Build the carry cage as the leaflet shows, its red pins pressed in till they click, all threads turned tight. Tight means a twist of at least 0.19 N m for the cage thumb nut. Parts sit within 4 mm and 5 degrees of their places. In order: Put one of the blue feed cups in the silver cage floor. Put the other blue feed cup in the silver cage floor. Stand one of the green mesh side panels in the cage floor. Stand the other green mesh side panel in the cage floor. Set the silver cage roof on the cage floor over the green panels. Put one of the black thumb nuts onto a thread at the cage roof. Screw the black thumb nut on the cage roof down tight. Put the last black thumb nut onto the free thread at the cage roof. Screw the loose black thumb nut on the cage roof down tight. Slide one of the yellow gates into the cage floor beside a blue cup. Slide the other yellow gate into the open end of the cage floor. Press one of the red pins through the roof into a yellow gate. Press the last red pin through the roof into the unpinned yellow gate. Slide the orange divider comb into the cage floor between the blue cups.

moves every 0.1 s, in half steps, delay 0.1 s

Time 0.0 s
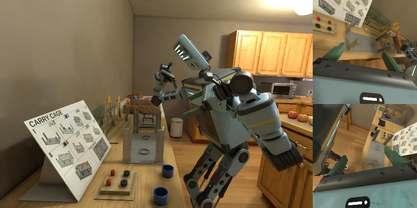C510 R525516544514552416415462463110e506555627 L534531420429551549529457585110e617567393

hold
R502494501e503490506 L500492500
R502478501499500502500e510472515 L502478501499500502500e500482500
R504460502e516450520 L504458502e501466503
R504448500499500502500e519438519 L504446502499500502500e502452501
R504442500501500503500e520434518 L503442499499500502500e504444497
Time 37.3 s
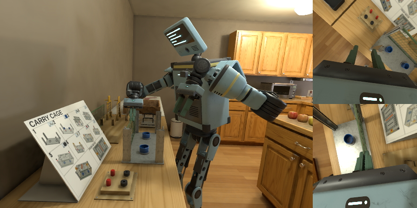C510 R470567482500586450400499499003e467541585 L526539419458587475448500586040e615527417

hold
R500500500
hold
hold
hold
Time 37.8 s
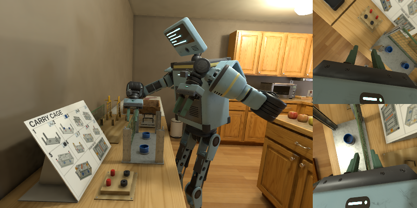C510 R470568482500586450400499499033e467542585 L526539419458587475448500586040e615527417

hold
R500486500
R498472504
R489456512
R475452521501500498500
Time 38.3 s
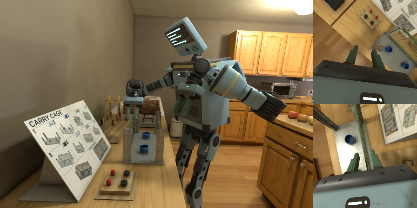C510 R470565482500586449400499499033e466540585 L526539419458587475448500586040e615527417

R456462535
R437478548498500499500e488494543
R424492556
R416498561
R413498564
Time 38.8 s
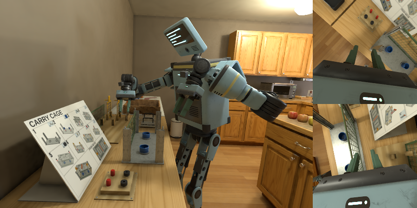C510 R455557494501586449400500499033e463537594 L526539419458587475448499586040e615527417

R411500567499500502500
R409500566
R408500568
R409500566
R409500566497500501500
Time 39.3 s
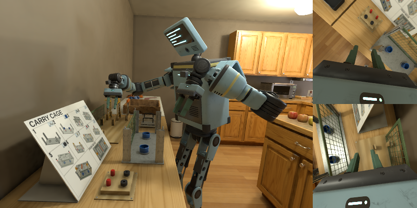C510 R430557512501586448400500499033e461533607 L526539419458587475448499586040e615527417

R412500566
R415500563
R420500559
R428502552
R448504537
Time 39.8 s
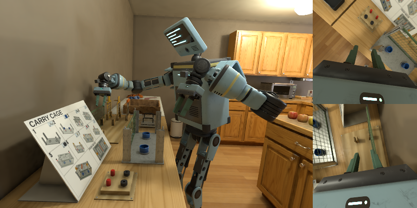C510 R407557529501585447400500498033e460529612 L526539419458587475448500586040e615527417

R470502522499500502500
R488500509
R495500504
hold
hold
R499508497
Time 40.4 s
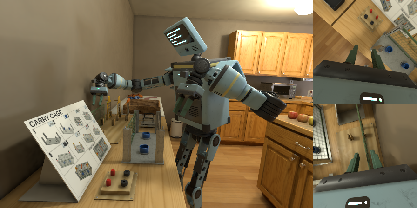C510 R401557533501585447400500498033e459527612 L526539419458587475448500586040e615527417

R499516497
R498528495
R497534496
R499536497499500497500
R498530499
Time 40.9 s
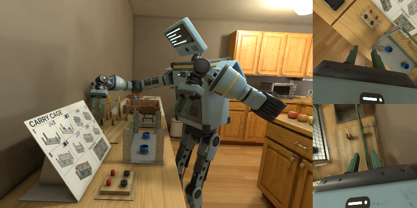C510 R401562532501585447400500498033e460529611 L526539419458587475448500586040e615527417

R498522499
R500514500
hold
hold
hold
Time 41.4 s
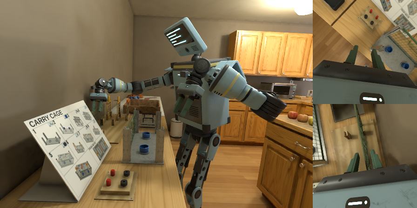C510 R401568532502585447400501498033e460531610 L526539419458587475448500586040e615527417

R500500500500500500466
hold
hold
hold
hold
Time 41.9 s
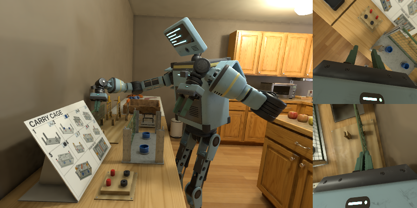C510 R401568532501585447400501498003e460531610 L526539419458587475448500586040e615527417

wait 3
R500492500
R500478500
R500454500
R500434500
R506414497
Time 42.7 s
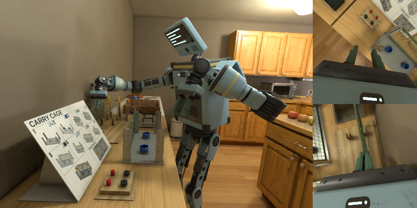C510 R401563532502585447400501498003e460529610 L526539419458587475448500586040e615527417

R515402493
R528398486
R538400480
R545402477
R547402476
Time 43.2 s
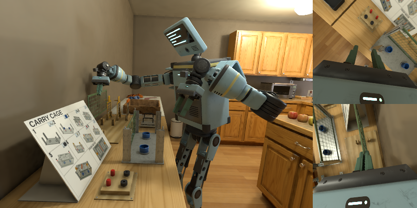C510 R407535529501585447400500499003e457519610 L526539419458587475448500586040e615527417

R548402474
R550406475e497466476
R557424470e497476476
R568446467500500500500
R581478460503500499500
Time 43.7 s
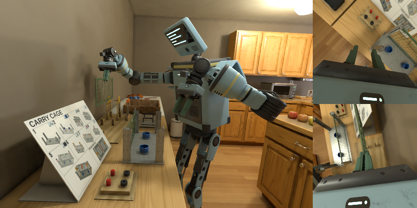C510 R422512522501585447400500499003e456510606 L526539419458587475448500586040e615527417

R593492455
R599504452
R599506452
R599506452501498498500
R600506450
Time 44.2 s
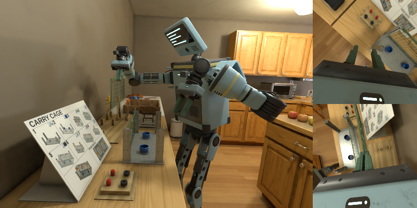C510 R447512510500586448400500499003e456511601 L526539419458587475448500586040e615527417

R600506450
R599506452503500499500
R599506452
R599506452
R599506452
